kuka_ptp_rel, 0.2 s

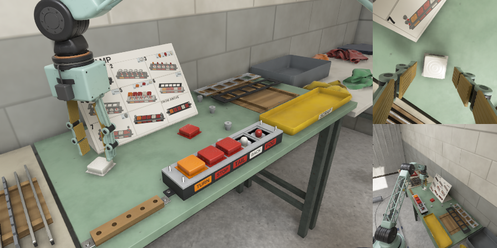R joints -5 50 69 0 61 -75, 986 84 65, 0 0 -100, -98 18 0, 80. Torso joints 25. Base. Camera 606 619 444, 19 -86 -46, -98 -19 -5

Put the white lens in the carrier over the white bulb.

PTP_REL {A1 0.04, A2 0.84, A3 0.64, A4 0.01, A5 -1.48, A6 -0.06}
GRIP(74.2)
